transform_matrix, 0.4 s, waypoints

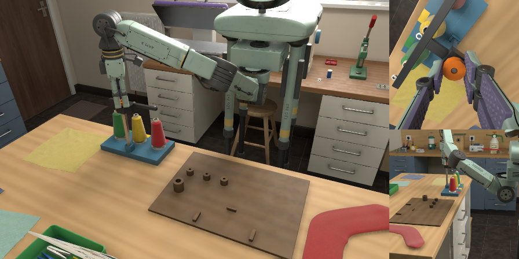R 664 -325 1127, 0 0 -100, 81 58 1, 27. Base. Camera 1388 294 1576, -76 -37 -53, -42 91 -3
matrix: -0.583 0.812 0.004 0.664 0.812 0.583 0.004 -0.325 0.001 0.006 -1.000 1.127; gripper: 0.027
base: 0.000 0.000 0.000

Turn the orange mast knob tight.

matrix: -0.583 0.812 0.001 0.663 0.812 0.583 -0.004 -0.325 -0.004 -0.002 -1.000 1.127; gripper: 0.038
